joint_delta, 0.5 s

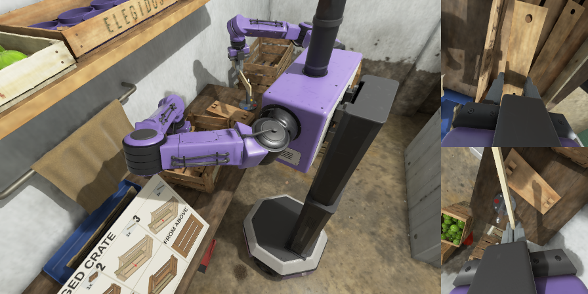R joints 79 58 112 111 -42 -132 -40, 469 -244 1070, -1 0 -100, 65 76 0, 6. L joints 111 52 56 112 -61 -82 17, 467 215 952, 1 0 -100, -88 -47 -1, 43. Torso joints 801. Base. Camera -93 597 1628, 45 -50 -74, -80 -59 -10

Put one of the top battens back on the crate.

R540351424565468572785494 L604560467531575432721490 B500500500
